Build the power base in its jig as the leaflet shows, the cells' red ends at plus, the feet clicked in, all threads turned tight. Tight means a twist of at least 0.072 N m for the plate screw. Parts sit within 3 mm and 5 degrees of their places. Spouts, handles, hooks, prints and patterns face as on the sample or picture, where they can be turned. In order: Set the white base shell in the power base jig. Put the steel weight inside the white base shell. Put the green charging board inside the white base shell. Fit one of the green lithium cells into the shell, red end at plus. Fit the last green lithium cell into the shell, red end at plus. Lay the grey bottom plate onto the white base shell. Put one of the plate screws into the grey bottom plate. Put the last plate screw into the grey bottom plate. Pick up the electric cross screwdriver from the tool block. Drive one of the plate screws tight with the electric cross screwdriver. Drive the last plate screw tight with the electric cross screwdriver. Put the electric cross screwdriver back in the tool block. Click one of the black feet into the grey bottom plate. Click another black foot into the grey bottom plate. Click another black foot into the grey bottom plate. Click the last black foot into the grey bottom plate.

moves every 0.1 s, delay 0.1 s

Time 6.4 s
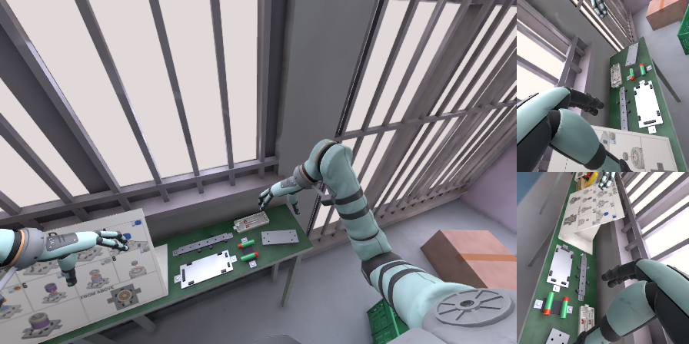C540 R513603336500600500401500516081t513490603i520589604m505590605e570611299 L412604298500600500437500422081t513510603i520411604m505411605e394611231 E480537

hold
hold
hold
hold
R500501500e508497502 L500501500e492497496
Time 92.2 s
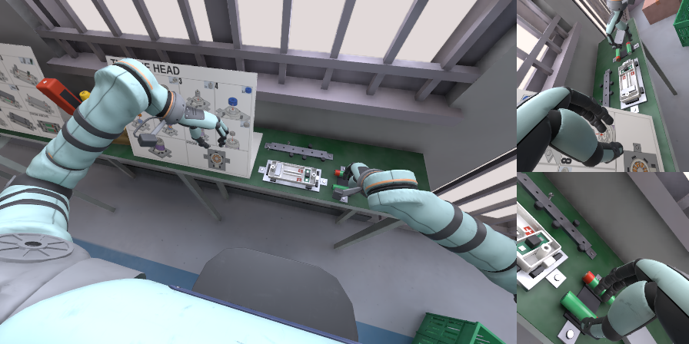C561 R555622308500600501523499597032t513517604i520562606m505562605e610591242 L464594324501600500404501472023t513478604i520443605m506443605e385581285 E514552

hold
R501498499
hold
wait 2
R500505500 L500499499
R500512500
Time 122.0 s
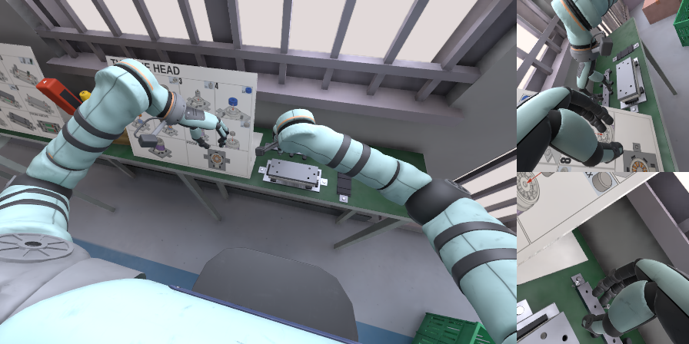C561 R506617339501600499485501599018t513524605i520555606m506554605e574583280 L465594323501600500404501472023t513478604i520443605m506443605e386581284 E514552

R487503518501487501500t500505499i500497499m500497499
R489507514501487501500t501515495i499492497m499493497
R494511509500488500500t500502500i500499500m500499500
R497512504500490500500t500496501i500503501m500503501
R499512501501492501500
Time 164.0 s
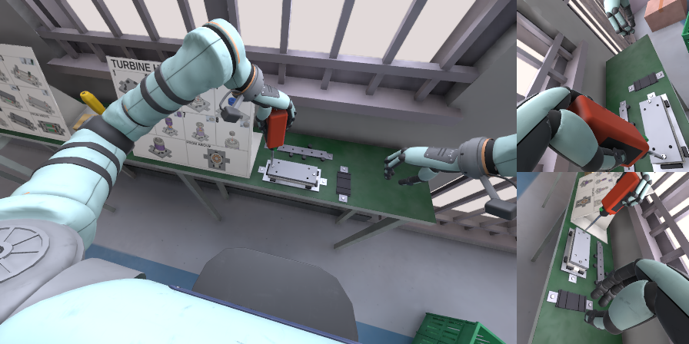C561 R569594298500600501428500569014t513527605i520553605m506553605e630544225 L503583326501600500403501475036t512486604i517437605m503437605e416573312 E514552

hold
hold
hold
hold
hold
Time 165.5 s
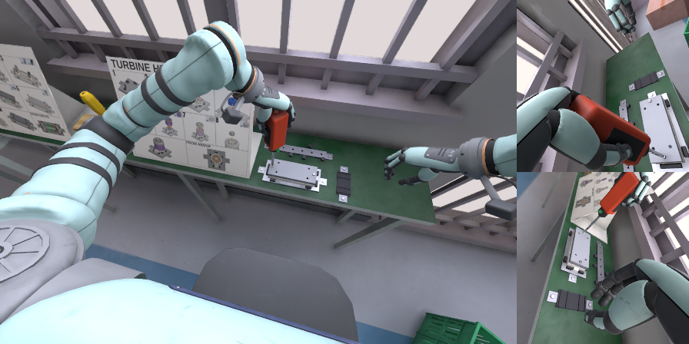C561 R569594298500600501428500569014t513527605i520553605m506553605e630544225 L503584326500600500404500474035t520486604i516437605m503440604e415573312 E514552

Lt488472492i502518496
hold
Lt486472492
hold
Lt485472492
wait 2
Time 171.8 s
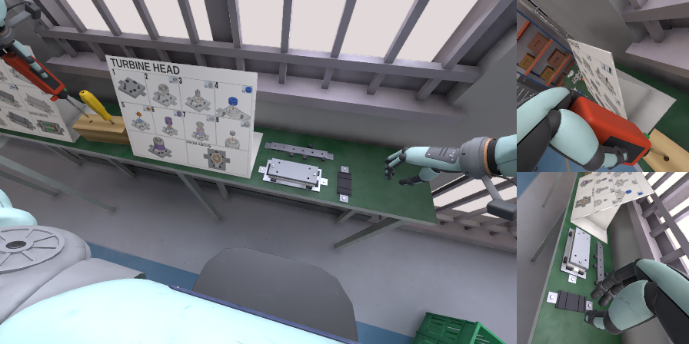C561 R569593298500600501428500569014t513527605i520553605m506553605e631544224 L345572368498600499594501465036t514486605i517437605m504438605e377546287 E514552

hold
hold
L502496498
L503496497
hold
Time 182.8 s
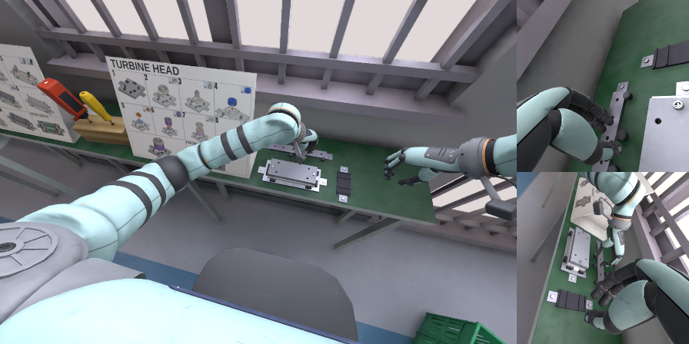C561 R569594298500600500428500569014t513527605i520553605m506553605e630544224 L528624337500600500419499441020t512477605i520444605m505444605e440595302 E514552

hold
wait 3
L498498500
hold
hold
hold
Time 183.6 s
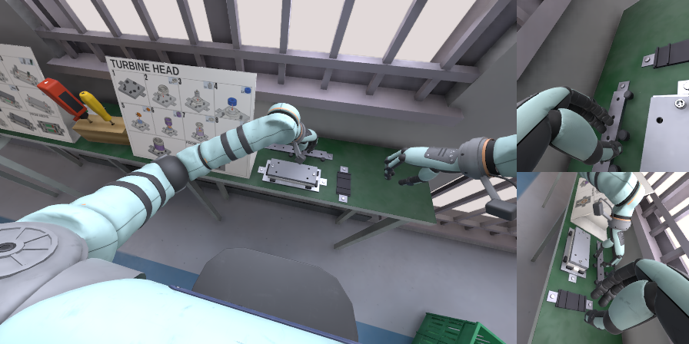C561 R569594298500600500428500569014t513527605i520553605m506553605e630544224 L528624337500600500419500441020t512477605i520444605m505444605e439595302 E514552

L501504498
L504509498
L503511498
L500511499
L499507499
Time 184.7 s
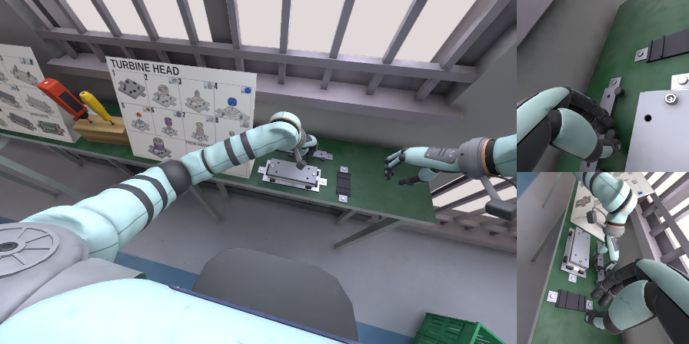C561 R569594298500600500428500569014t513527605i520553605m506553605e630544224 L529630336500600500419500441012t513472605i520448605m505447605e440597300 E514552

Lt500495500i500505500m500504500
Lt500498500i500505500m500504500
Lt500497499i500501499m501500500
Lt501492497i499502499m500501499
Lt501490496i499502498m500502498
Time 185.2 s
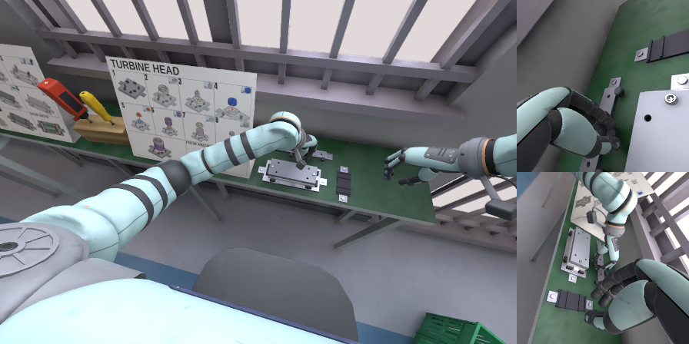C561 R569594298500600500428500569014t513527605i520553605m506553605e630544224 L529630336500600500419500441008t513471605i520450605m506449605e440597300 E514552

Lt501491497i499504498
Li499505499m500504499
Lm500504499
hold
R500498498 L499497499500499500500
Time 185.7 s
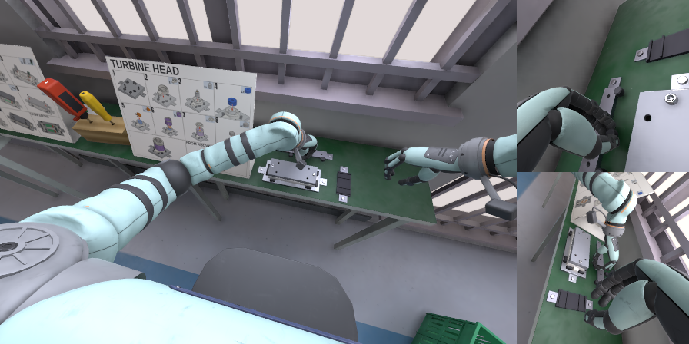C561 R569594298500600500428500569014t513527605i520553605m506553605e630544224 L529630336500600500419500441007t513469604i520450606m505450605e440597300 E514552

R508499495 L499488499500497500500
R517499491 L499478499500493499500
R525498487 L499472496500483500500
R529498484 L499469491500473500500
R525498486 L499477479500468500500
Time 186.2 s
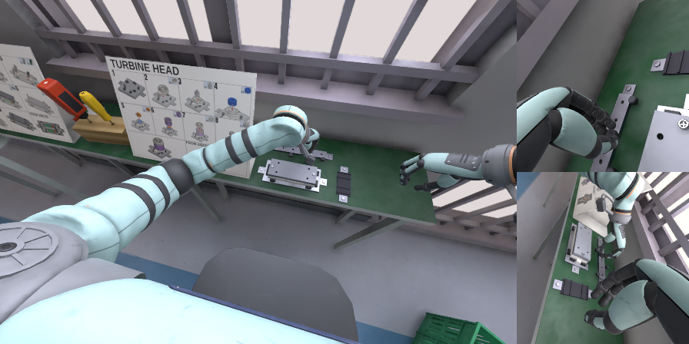C561 R580594293500600501428499569014t513527605i520553605m506553605e629535214 L529619335500600499437500423007t513469604i520450606m505450605e445597300 E514552

R518498490 L498488466500466501500e526514481
R509498495 L497495460500467501500e526513480
R502498498499500499500 L498499461501470500500e529519468
L498505470501473500500e530521459
L498508480500477501500e525514466
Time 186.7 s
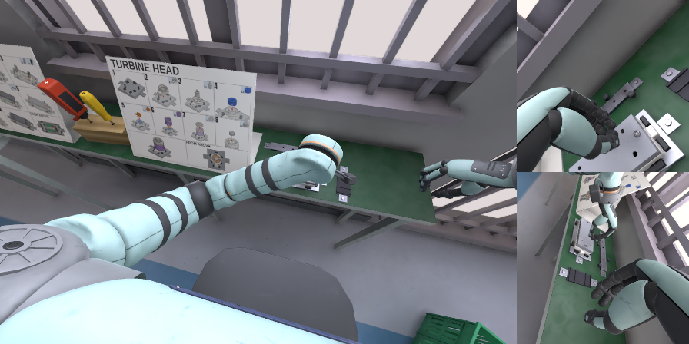C561 R585594290500600500428500569014t513527605i520553605m506553605e628530211 L528617317501600500490500401007t513469604i520450606m505450605e459607285 E514552

L499506489500486501500e515506482
Le506501495
hold
hold
hold
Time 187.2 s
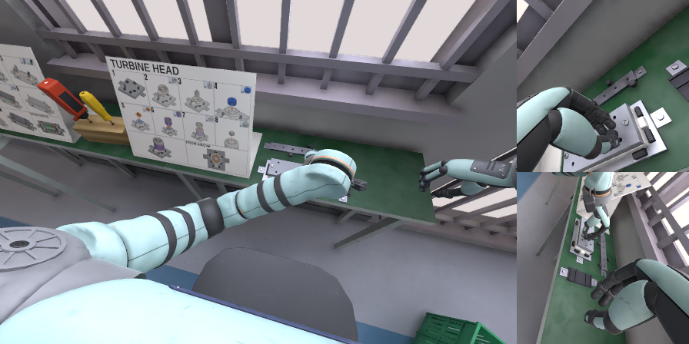C561 R585594290500600500428500569014t513527605i520553605m506553605e628530211 L528619314500600500502500400007t513469604i520450606m505450605e462608280 E514552

L499498499
R498499499
hold
R498498499
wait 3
L499501498
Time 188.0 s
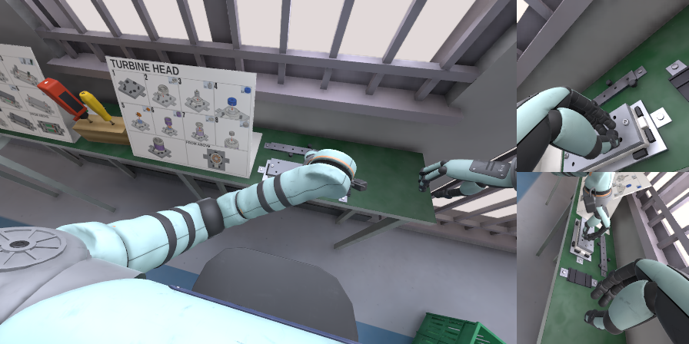C561 R584594290500600500428500569014t513527605i520553605m506553605e628530211 L528619314500600500502500400007t513469604i520450606m505450605e462608280 E514552

L499504498e496498506
L498505498e494496509
L498505499t500493498i500505498m500504498e495496509
Le498497506
hold
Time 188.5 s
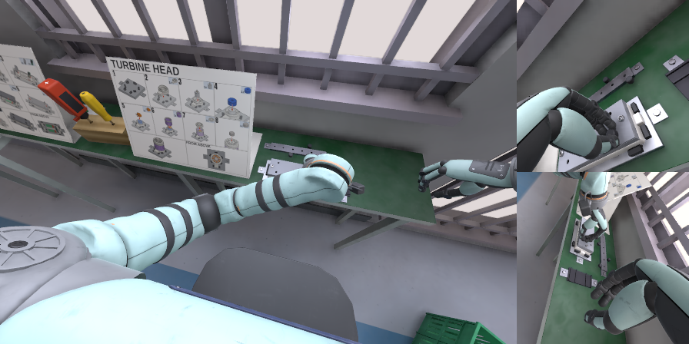C561 R584594290500600500428500569014t513527605i520553605m506553605e628530211 L528622314500600500502500400007t513470604i520451605m506450605e460608283 E514552

hold
Lt500496499i499502499m500502499
Lt501500500i500499500m499500500
Lt500501500m500499500
Lt500501500i500498500m500498500
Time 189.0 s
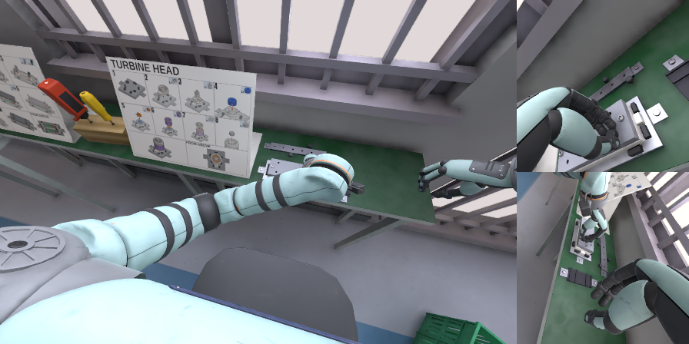C561 R584594290500600500428500569014t513527605i520553605m506553605e628530211 L528621314500600500502500400009t513471605i520450605m505449605e460608283 E514552

Lt500502500i500498500m500497500
Lt500503500i500497500m500497500
Lt500506500i500495500m500495500
Lt500505500m500497500
hold
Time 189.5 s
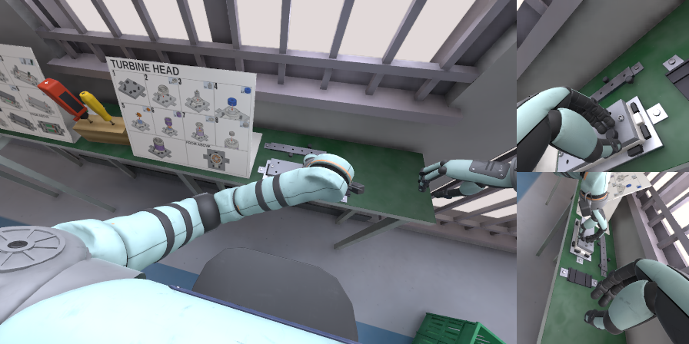C561 R584594290500600500428500569014t513527605i520553605m506553605e628530211 L528621314500600500502500400019t513476605i520445605m505444605e460608283 E514552

hold
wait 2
L499493501
L498487504
L497490510
L496496515
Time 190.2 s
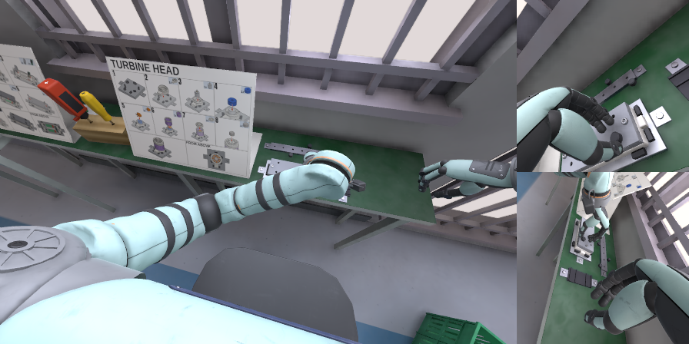C561 R584594290500600500428500569014t513527605i520553605m506553605e628530211 L528618315500600500502500400021t512478605i520444605m505444605e461607284 E514552

L497500510
L498501503
L499502500
L499504499
L499506499e496498505
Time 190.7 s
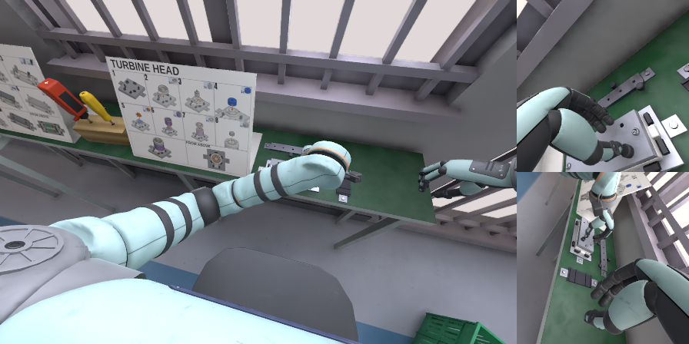C561 R584594290500600500428500569014t513527605i520553605m506553605e628530211 L527620319500600500502500400021t512478605i520444605m505444605e459606286 E514552

L498509499e495498506
R499499500 L498512500e495499505
L499514500e495500504
Le495500503
L498512501
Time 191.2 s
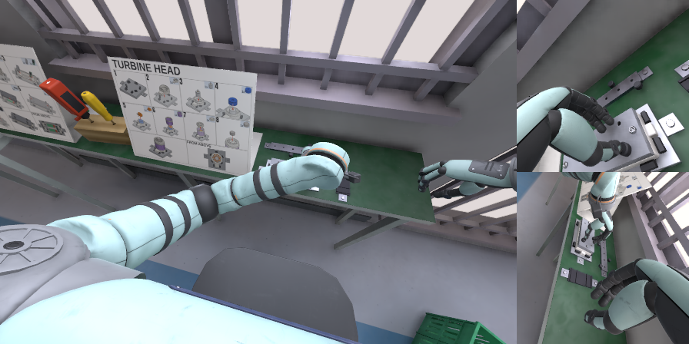C561 R585594291501600500428500569014t513527605i520553605m506553605e629531213 L528621320501600500502500400019t512475603i520444605m505444605e459605289 E514552

L498506502t501504501
L497499502501499501500t501504502
L498493502t500504502
L498490500
L498491497t500499500
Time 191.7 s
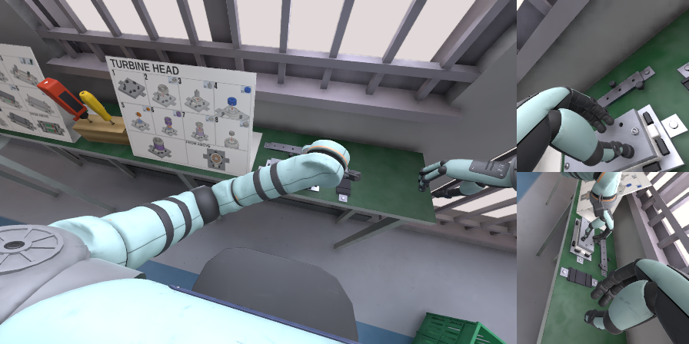C561 R584594290500600500428501569014t513527605i520553605m506553605e628530210 L527619319500600499503499400023t513480605i520444605m505444605e460605285 E514552

Lt500498499
hold
hold
hold
hold
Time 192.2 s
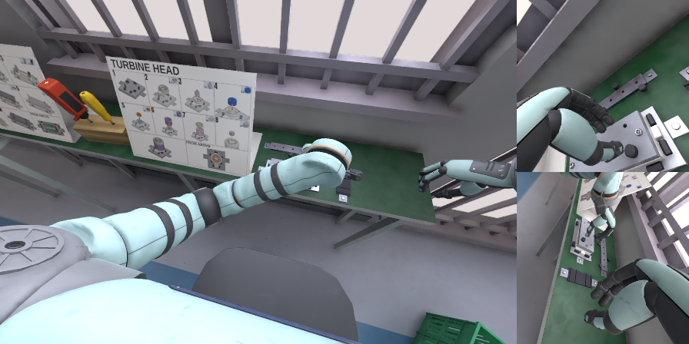C561 R584594290500600500428500569014t513527605i520553605m506553605e628530211 L527618319500600500503500400021t513478604i520444605m505444605e460606286 E514552

L507498507500511500500
L516498516500523500500
L521497523500531500500
L524498526499535499500
L522502525499537499500
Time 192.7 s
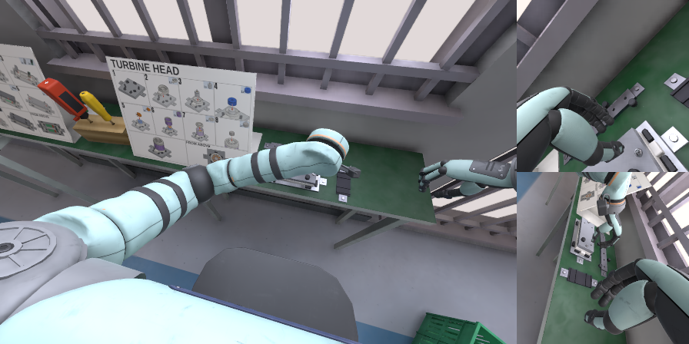C561 R584594290500600500428500569014t513527605i520553605m506553605e628530211 L535618327499600500467500406021t513478604i520444605m505444605e454592303 E514552

L518506521500537499500
L512511513500533498500
L505514507500526498500
L501509503500515498500
L499502501
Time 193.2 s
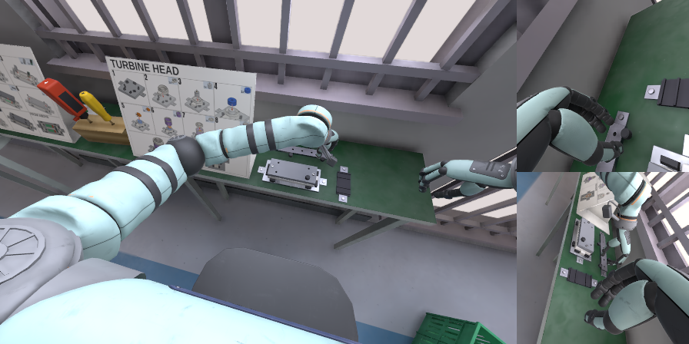C561 R584594290500600500428500569014t513527605i520553605m506553605e628529211 L542624335499600500421499439021t513478604i520444605m505444605e450585308 E514552

hold
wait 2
L499499499
hold
L499500498
hold
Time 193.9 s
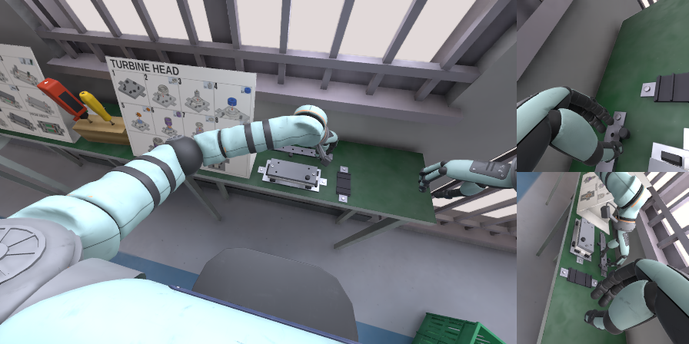C561 R584594290500600500428500569014t513527605i520553605m506553605e628530211 L542624335500600500420500440021t513478604i520444605m505444605e450586308 E514552

hold
hold
L503503499500501500500
L506507498
L504510498
L500510499
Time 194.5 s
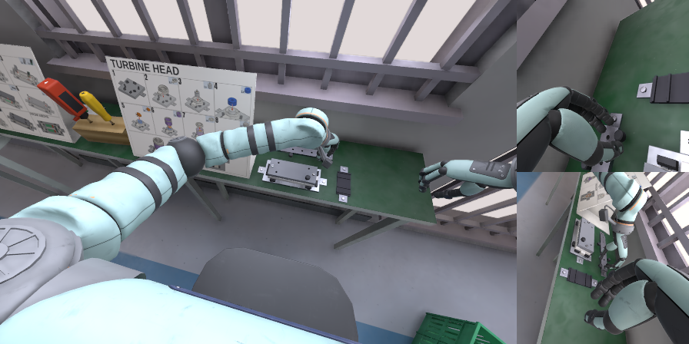C561 R584594290500600500428500569014t513527605i520553605m506553605e628530211 L544627335500600500419500441021t513478604i520444605m505444605e452587307 E514552

L499506499
hold
hold
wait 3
L499497500
Le501496503
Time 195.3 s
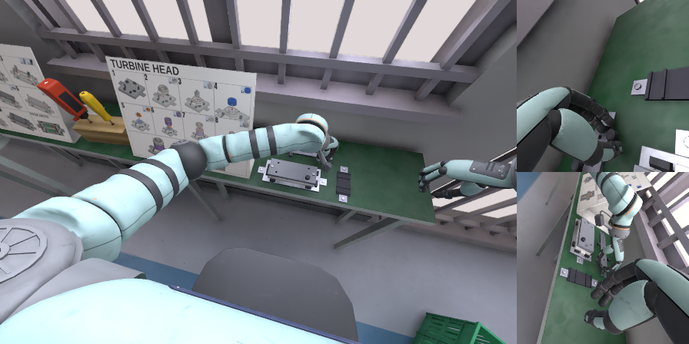C561 R584594290500600500428500569014t513527605i520553605m506553605e628530211 L544630334500600500419500441021t513478604i520444605m505444605e452587307 E514552

hold
hold
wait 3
Lt500495500i500505500m500504500
hold
Li500505500
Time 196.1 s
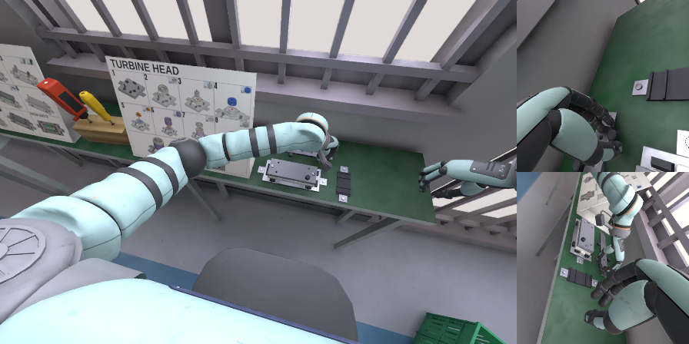C561 R584594290500600500428500569014t513527605i520553605m506553605e628529211 L544629335500600500419500441017t513476604i521446605m505446605e452586307 E514552

Lt499496500i499505500m500504500
Lt499496500i500505500m500504500
Lt500496500i500505500m500504500
Lt500501500i500501500m500504501
Lt500498499i499502499m500499500
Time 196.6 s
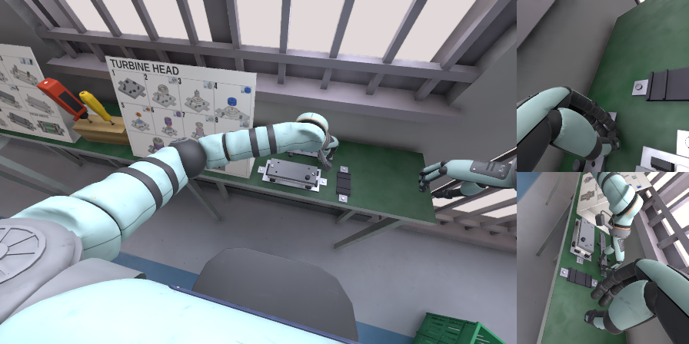C561 R584594290500600500428500569014t513527605i520553605m506553605e628529211 L544629335500600500419500441007t512472605i521452606m505451605e452586307 E514552

Lt501494498i499503499m500501499
Lt501491497i499504498m500501498
Lt501493498i499503499
Lm500502499
hold
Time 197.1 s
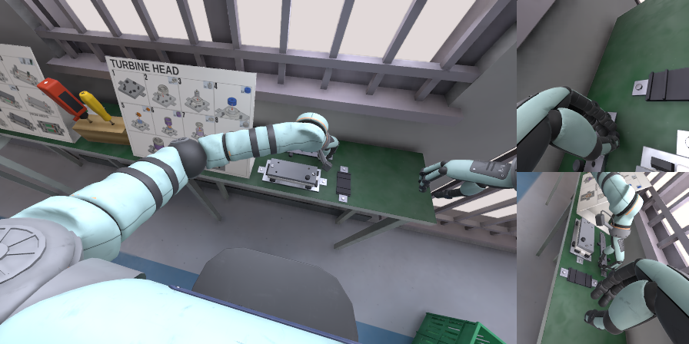C561 R584594290500600500428500569014t513527605i520553605m506553605e628529211 L544629335500600500419500441006t513470604i520453605m505451604e452586307 E514552

Li500504499
hold
R494498501 L499493499
R485498506 L499483499
R477498510 L495473496
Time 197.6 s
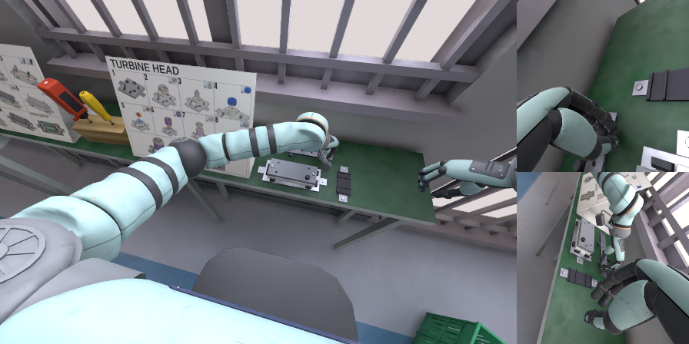C561 R583594291501600500428501569014t513527605i520553605m506553605e629533213 L544627335500600500419500441001t513467603i520455605m505452604e452585308 E514552

R470499513 L488466491t500498500i499501500
R469499513 L480470484t499503502i500500501m500500502
R474498510 L471485476t499501502i500502501m500502502
R483498506 L470498475500500501500t500499501m500503501
L478506481t500496501m500505500
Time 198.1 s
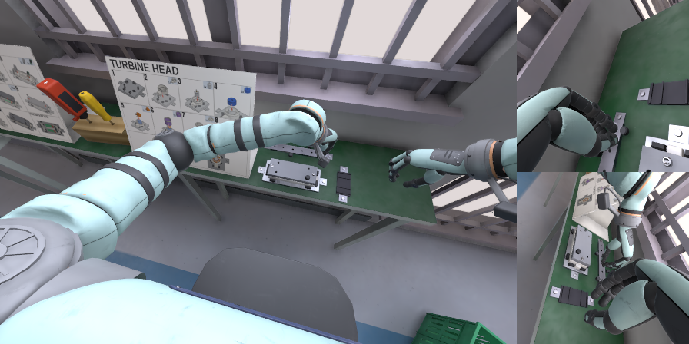C561 R569594297501600500428501569014t513527605i520553605m506553605e630545224 L534616326501600500420501441000t513467605i520456606m505454606e440585309 E514552

R498498499 L488507489t500496499i499503499m500503499
L495503495t501492497i499505498m500504498
Lt500495498i499503499m500503499
hold
hold
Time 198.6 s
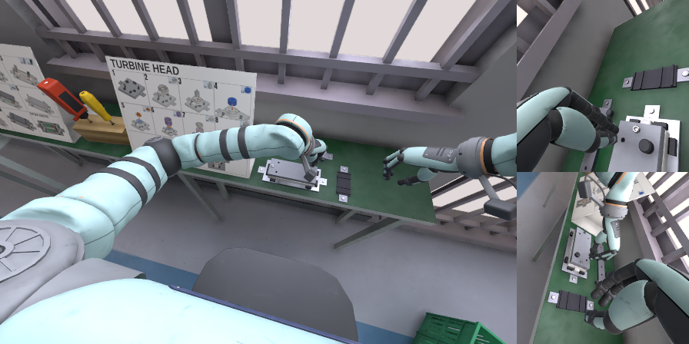C561 R568594298500600500428500569014t513527605i520553605m506553605e630545225 L530618323500600500419500441000t513464604i520458606m506457605e438587309 E514552

hold
Li500502499
hold
hold
hold
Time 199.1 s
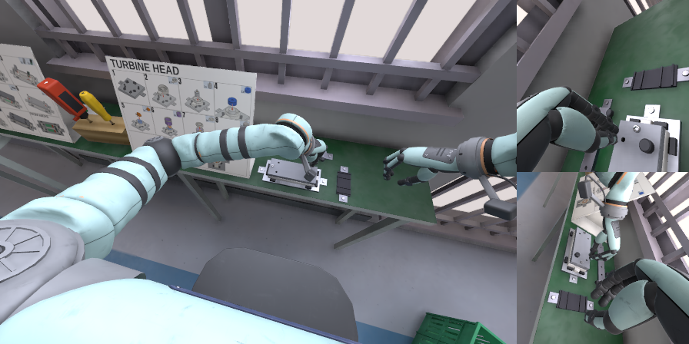C561 R568594298500600500428500569014t513527605i520553605m506553605e630545225 L530618323500600500419500441000t512465605i520458605m506458605e438587309 E514552

Lt501495499
hold
hold
Lt500496499
Lt500497499
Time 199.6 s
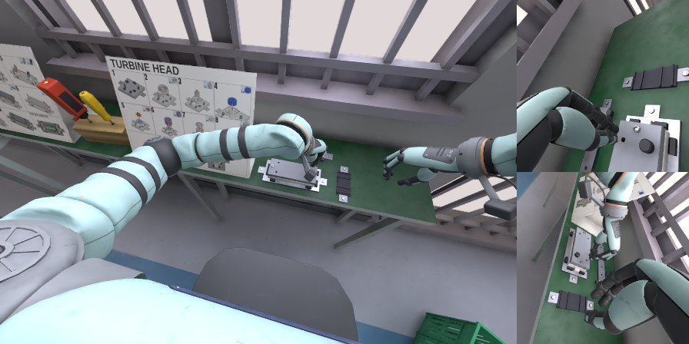C561 R568594298500600500428500569014t513527605i520553605m506553605e630545225 L530618323500600500419500441000t513464605i520458605m506457606e438587309 E514552

hold
hold
hold
hold
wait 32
R494503507500496500500t500498500i500502500m500502500 L497488499500501500500
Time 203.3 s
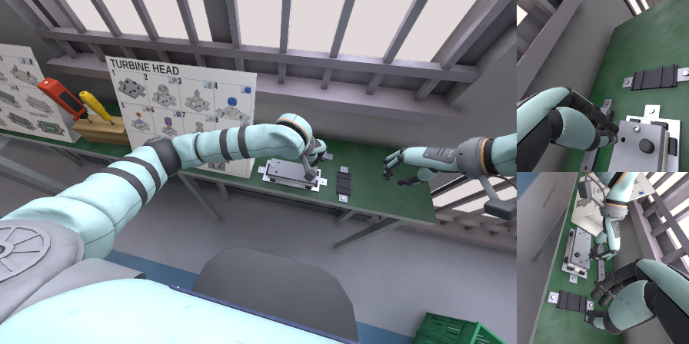C561 R568594298500600500428500569014t513527605i520553605m506553605e630545225 L530618323500600500419500441000t513465605i520458605m506457606e438587309 E514552

R488509517501491499500t500496500i500503500m500504500 L492478499500503500500
R482516528501486499500 L475477500500505500500
R477521535501481499500 L456480501500506500500
R473523540502478498500 L445482501500507500500
R472524542503477498500 L441482500500508500500
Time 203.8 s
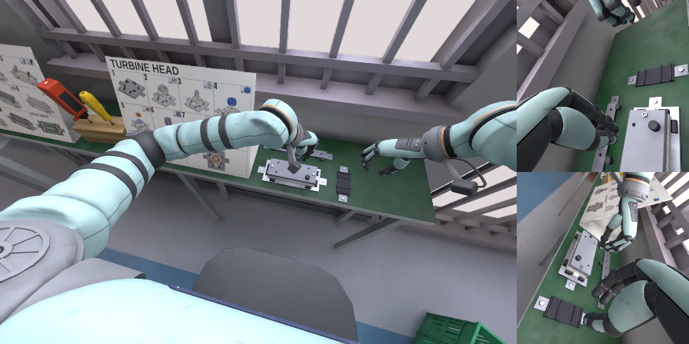C561 R560602311501600501413501549021t513523605i520556605m506556605e622562246 L517608323500600500415500447000t513465605i520458605m506457606e421580310 E514552

R472525542503477499500 L440482499499509500500
R474526541502478499500 L440482499499509500500
R479526533502480499500 L441482500500509500500e444476475
R485525524503483499500 L442483500500509501500e448474470
R491523513503487499500 L445484499499508501500e454471469
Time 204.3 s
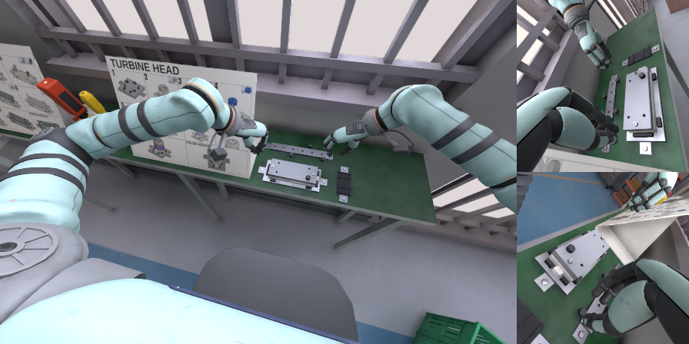C561 R547617332502600504400501510021t513523605i520556605m506557605e603574268 L485599323501600501408501462000t513465605i520458605m506457606e390567297 E514552

R496518505502490499500 L451484499499507500500e462471469
R500510501501495500500 L463488499500505500500
L476491500500503501500
L488495500500502501500
R501499499
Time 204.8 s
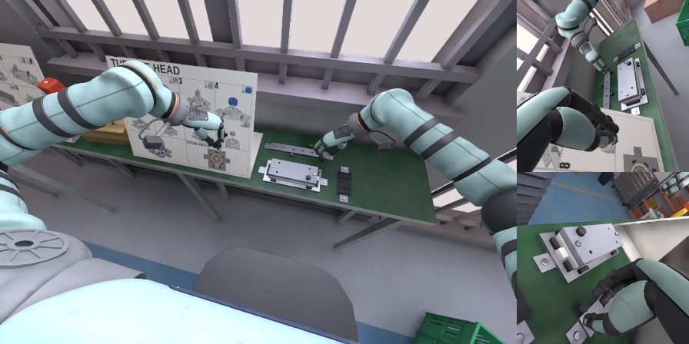C561 R545624335502600507400502498021t513523605i520556605m506557605e599576270 L465593323500600500404501471000t513465605i520458605m506458606e377556286 E514552

hold
L500499499
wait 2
R501498499
L501499498
R501498499
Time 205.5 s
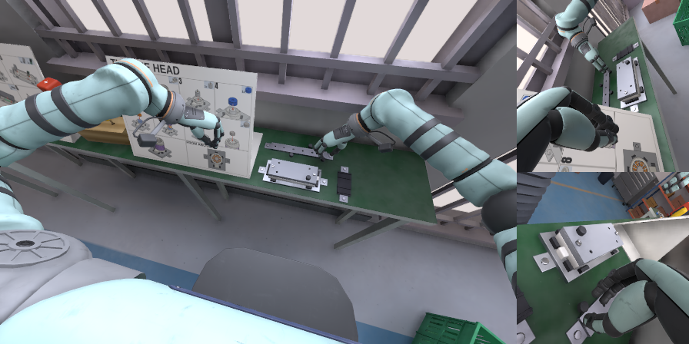C561 R546624335502600507400502498021t513523605i520556605m506557605e599576270 L464593323500600500404500472000t513465605i520458605m506458606e376556286 E514552

hold
hold
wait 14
R498504498
R496509497
R497511497
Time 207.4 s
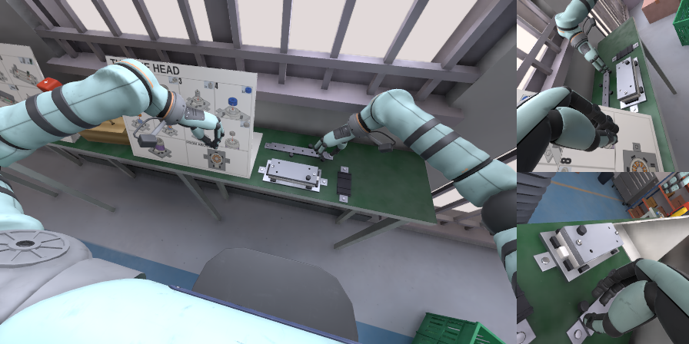C561 R545626335502600507400502498021t513523605i520556605m506557605e599578270 L464593323500600500404500472000t513465605i520458605m506458606e376556286 E514552

R499511498
R500507499
hold
hold
hold
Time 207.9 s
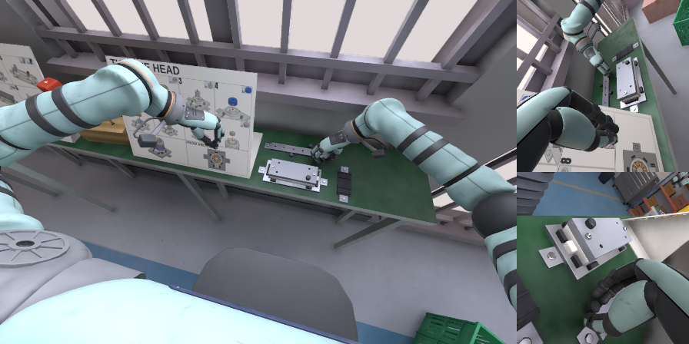C561 R544630335502600507400502498021t513523605i520556605m506557605e598579270 L464593323500600500404500472000t513465605i520458605m506458606e377556285 E514552

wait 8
Rt500505500i500495500m500496500
Rt500506500
Ri500494500m500496500
Rt500505500i500494500m500495500
Rt500505500i500494500
Rt500500499i499499500m500495500
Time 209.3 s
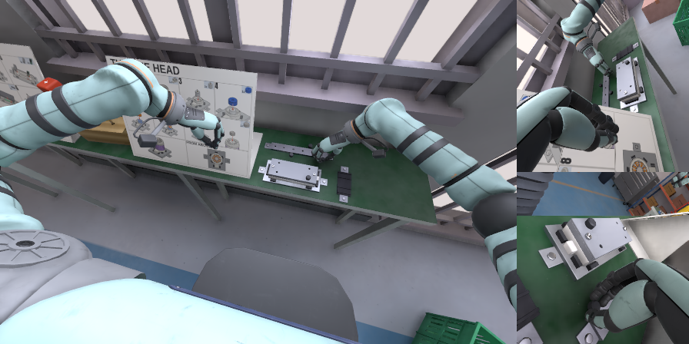C561 R544630335502600507400502498010t512528605i521549606m506551605e598579270 L464593323500600500404500472000t513465605i520458605m506458606e377556285 E514552

Rt500500499m499495500
Rt501506498i499496498m499498499
Rt501511497i499493498m499498498
Rt501512497m500497497
Rm500496498
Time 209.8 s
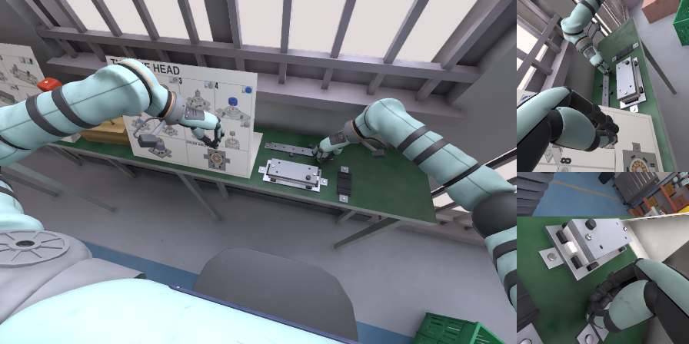C561 R544630335502600507400502498007t513529604i520548606m505550605e598579270 L464593323500600500404500472000t513465605i520458605m506457606e377556286 E514552

Rt501509498
hold
hold
hold
hold
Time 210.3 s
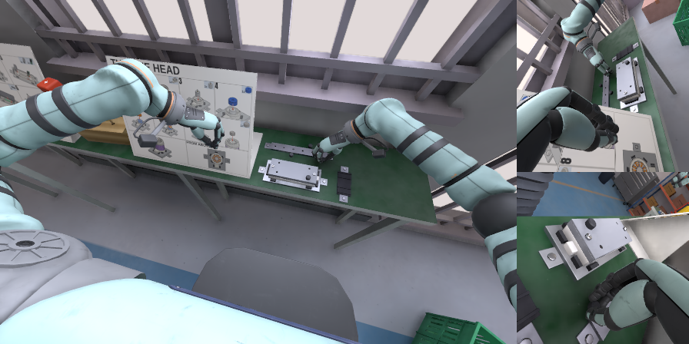C561 R544630335502600507400502498007t513530605i521548606m506550605e598579270 L464593323500600500404500472000t513465605i520458605m506458606e377556286 E514552

hold
hold
hold
hold
hold
hold
hold
hold
Rt499508497
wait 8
R501488500
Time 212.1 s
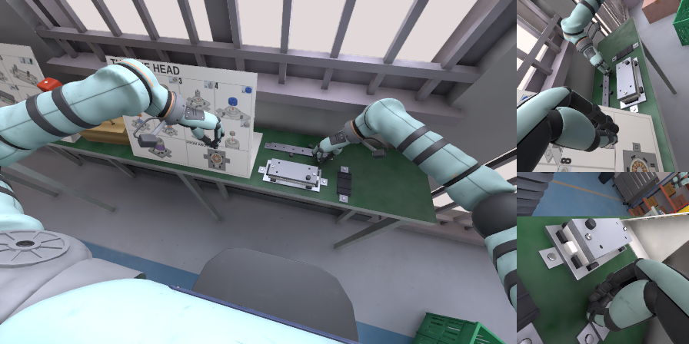C561 R544630335502600507400502498007t513530604i521548606m506550605e598579270 L464593323500600500404500472000t513465605i520458605m506457606e377556286 E514552

R500476499500503500500
R493467493499510500500t501507498i499495498
R486465486499516501500t502506499
R476477477499516501500t502507498
R470493472498514501500t502509498
